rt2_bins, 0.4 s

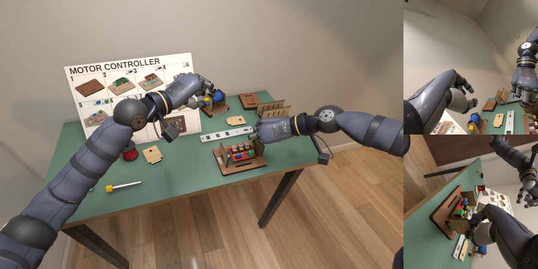R 525 -309 75, 64 6 -77, -5 100 4, 1, tips 15 38 124, 24 53 126, 6 54 125, -10 43 56, -22 42 51. L 563 -146 242, 35 -68 -65, -29 57 -76, 5, tips 15 -32 124, 15 -62 126, 6 -44 74, -10 -40 66, -21 -39 60. Base. Head -14 46. Camera 129 -19 558, 68 -16 -71, -23 -97 0

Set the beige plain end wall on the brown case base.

0 128 128 127 130 128 129 255 128 128 128 128 128 128 128 128 128 128 128 128 128 128 128 128 128 128 128 128 128 240 128 128 128 128 128 128 128 128 128 128 128 128 128 128 128 128 128 128 128 128
